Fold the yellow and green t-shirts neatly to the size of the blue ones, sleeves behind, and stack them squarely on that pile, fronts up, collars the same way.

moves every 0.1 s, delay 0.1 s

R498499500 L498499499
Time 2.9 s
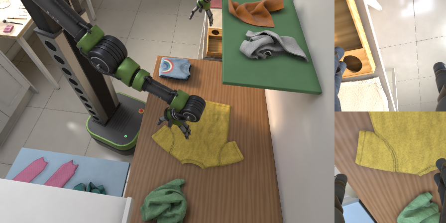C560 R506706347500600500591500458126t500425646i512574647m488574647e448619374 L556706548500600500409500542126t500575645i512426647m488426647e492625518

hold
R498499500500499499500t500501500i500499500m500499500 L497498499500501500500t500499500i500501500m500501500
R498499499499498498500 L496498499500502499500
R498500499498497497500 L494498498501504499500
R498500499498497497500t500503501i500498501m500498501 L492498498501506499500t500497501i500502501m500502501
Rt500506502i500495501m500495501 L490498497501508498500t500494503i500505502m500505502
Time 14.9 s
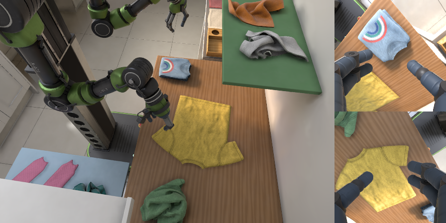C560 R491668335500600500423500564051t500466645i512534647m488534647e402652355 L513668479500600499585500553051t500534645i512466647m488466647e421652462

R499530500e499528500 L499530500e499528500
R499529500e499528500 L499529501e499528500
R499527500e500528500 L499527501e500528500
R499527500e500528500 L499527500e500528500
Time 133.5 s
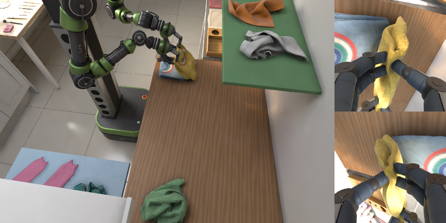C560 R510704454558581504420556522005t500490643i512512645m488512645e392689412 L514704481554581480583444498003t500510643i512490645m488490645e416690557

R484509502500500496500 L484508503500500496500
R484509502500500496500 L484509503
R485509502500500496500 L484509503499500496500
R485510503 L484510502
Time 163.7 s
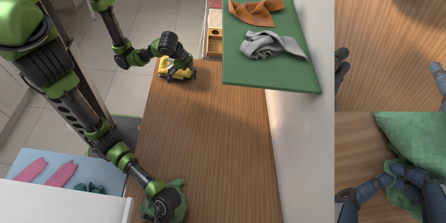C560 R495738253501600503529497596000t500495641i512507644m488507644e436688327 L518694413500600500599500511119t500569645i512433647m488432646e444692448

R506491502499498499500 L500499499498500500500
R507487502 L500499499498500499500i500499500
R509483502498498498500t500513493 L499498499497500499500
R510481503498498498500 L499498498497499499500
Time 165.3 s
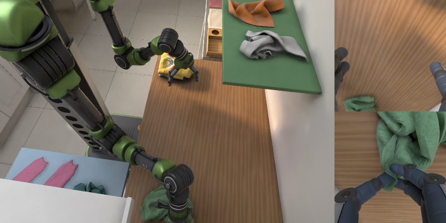C560 R513711261514599493512506599000t500496641i512508645m488507644e441687329 L519692407503599483599499513122t500570645i512431647m488431646e444692449

R519469520495493494500 L500497495494499499500
R518469520495493494500 L500497494494499499500
R516469520496493494500 L500497494494500499500
R515468520496493494500 L500497494494500499500t500501500i500499500
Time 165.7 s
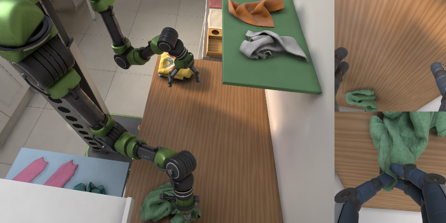C560 R520701267521597488505511599000t500496641i512508645m488507644e443687331 L520691404504597477599499514123t500571645i512431647m488430646e443692449

R513468521496493494500 L501497494494499499500
R511467521495494494500 L501497494494499499500
R510467521495494494500 L501497495494499499500
R510466520495493495500 L500497495494499499500m500499500
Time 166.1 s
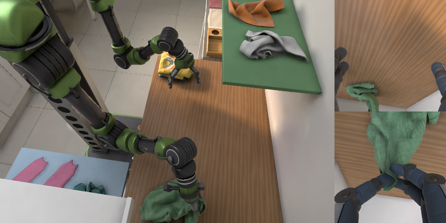C560 R525691273528595486498515599000t500496641i512508645m488507644e444687332 L520690402505595471599499514125t500572645i512430646m488430646e443693450

R510466520495493495500 L500497495494499499500
R510466520495493494500 L500497494494500499500
R509466520495493494500 L501497494494499499500
R509466521495492494500 L501497494494499499500t500501500i500499500
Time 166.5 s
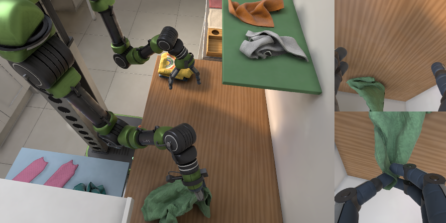C560 R529681279534592482492521597000t500496641i512508645m488507644e446687334 L521689400506593464599499515125t500572645i512430646m488429646e442693450

R509465521495492494500 L501497494494499499500
R509465521495492494500 L500497495494500499500m500499500
R508465520495493494500 L500497495494500499500
R508465520496493494500 L500497494494499499500
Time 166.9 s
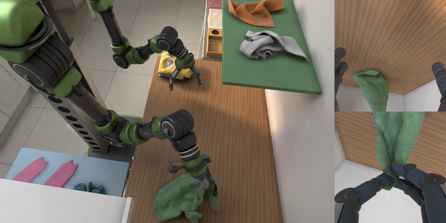C560 R532670285542589481486528595000t500496641i512508645m488507644e449686335 L521688398507591459599499516126t500573645i512429646m488429646e442693451

R508465519496493494500 L501497494493499498500
R508465519496493494500 L501497494494499499500i500499500
R507465518496493494500 L501497494494499499500
R507464518496494493500 L500497494494499499500
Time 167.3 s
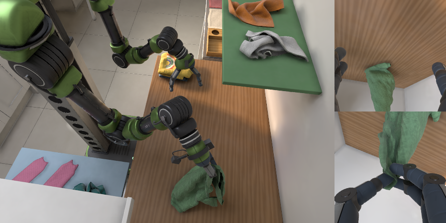C560 R535659291549585480480533592000t500496641i512508645m488507644e452684336 L522688395509588453599499517126t500573645i512428646m488428646e440693452

R506464518497494493500 L500497495494500499500
R506464518497494493500 L500497495494500499500t500501500m500499500
R505464517498494493500 L500497494494499499500
R505464517498494493500 L500497494494499499500
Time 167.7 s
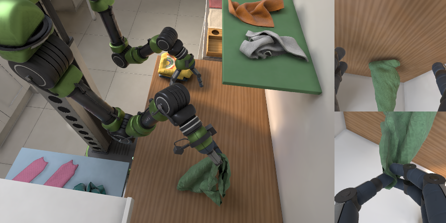C560 R538648297556580480477538589000t500496640i512508645m488507644e457682336 L522687393510584447598499518126t500573645i512428646m488428646e440693452

R505463516498494493500 L501497494494499499500
R504463516498494493500 L501497494494499499500i500499500
R504463516498494493500 L501497494494499499500
R503463516498495493500 L500497494494500499500
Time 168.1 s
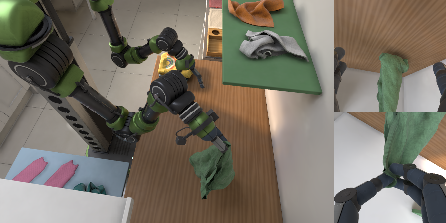C560 R540636302563575482474542587000t500496640i512508645m488507644e463679336 L523686391511581442598500519126t500574645i512427646m488427646e438693453

R503464515498495493500 L500497494494500499500
R502465514499495493500 L500498495494500499500t500501500
R502467513499495494500 L500498495495499499500
R501469512499496494500 L500498495495499499500
